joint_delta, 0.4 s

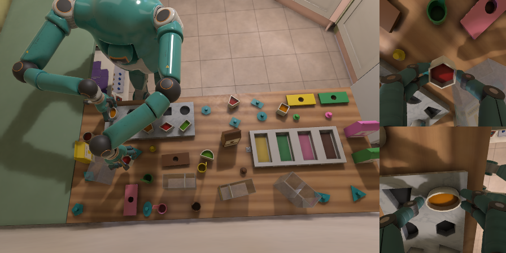R joints 94 38 -71 109 -95 91 76, 397 -13 900, 0 1 -100, -97 -24 0, 62, tips 0 -41 145, 12 38 147, -12 39 147. L joints 101 41 -71 59 -90 92 3, 619 152 949, 0 1 -100, 81 -59 -1, 40, tips 0 29 145, 12 -29 147, -12 -29 147. Torso joints 451. Base. Camera 732 516 1841, -33 -13 -93, -21 98 -6

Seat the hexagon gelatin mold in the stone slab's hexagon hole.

R523520526510537523513510t500496500i500507500m500506500 L498603533784546537651486t500484496i500513497m500514497
